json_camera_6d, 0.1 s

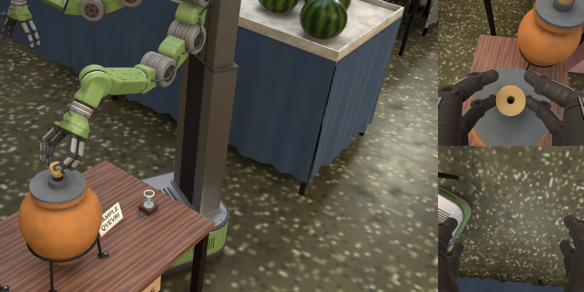R -818 -438 2289, -13 85 51, -89 -33 32, 126, tips 18 -74 147, 18 74 147, -18 74 147, -18 -74 147. L -449 49 1515, -43 90 -9, -85 -37 37, 30, tips 19 23 146, 18 -23 146, -18 -25 147, -18 25 147. Base. Camera 1344, 10 -82 -56
{"right": {"position": [-0.818, -0.438, 2.289], "rotation": [-0.437, 0.412, -0.799, -0.890, -0.326, 0.319], "gripper": 0.126, "thumb": [0.018, -0.074, 0.147], "index": [0.018, 0.074, 0.147], "middle": [-0.018, 0.074, 0.147], "ring": [-0.018, -0.074, 0.147]}, "left": {"position": [-0.449, 0.049, 1.515], "rotation": [-0.302, -0.234, -0.924, -0.853, -0.367, 0.371], "gripper": 0.030, "thumb": [0.019, 0.023, 0.146], "index": [0.018, -0.023, 0.146], "middle": [-0.018, -0.025, 0.147], "ring": [-0.018, 0.025, 0.147]}, "base": [0.000, 0.000, 0.000]}

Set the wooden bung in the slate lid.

{"right": {"position": [-0.818, -0.438, 2.290], "rotation": [-0.437, 0.413, -0.799, -0.890, -0.326, 0.319], "gripper": 0.126, "thumb": [0.018, -0.074, 0.147], "index": [0.018, 0.074, 0.147], "middle": [-0.018, 0.074, 0.147], "ring": [-0.018, -0.074, 0.147]}, "left": {"position": [-0.449, 0.049, 1.515], "rotation": [-0.302, -0.233, -0.924, -0.853, -0.367, 0.371], "gripper": 0.030, "thumb": [0.019, 0.023, 0.146], "index": [0.018, -0.023, 0.146], "middle": [-0.018, -0.011, 0.143], "ring": [-0.018, 0.011, 0.144]}, "base": [0.000, 0.000, 0.000]}
